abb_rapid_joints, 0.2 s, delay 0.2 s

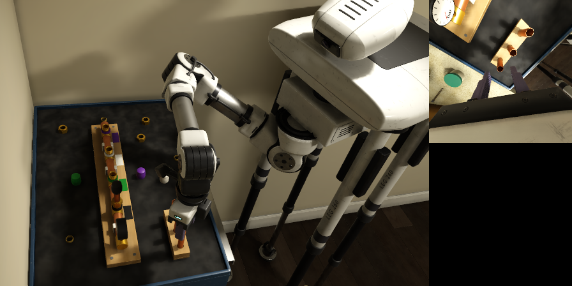R joints 55 112 -72 119 -62 95 -54, 616 67 110, -1 -1 -100, -85 -53 1, 43. Torso joints 626. Base. Camera 975 502 923, -49 -54 -69, -82 55 15
MoveAbsJ [55.2,112.0,-72.0,118.8,-62.0,94.7,-53.8], vmax, fine, tool0;
g_MoveTo 43.0;
Set_torso [626.3];
Set_base [0.0,0.0,0.0];

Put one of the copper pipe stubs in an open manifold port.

MoveAbsJ [55.5,111.4,-72.4,119.2,-62.6,94.3,-54.0], vmax, fine, tool0;
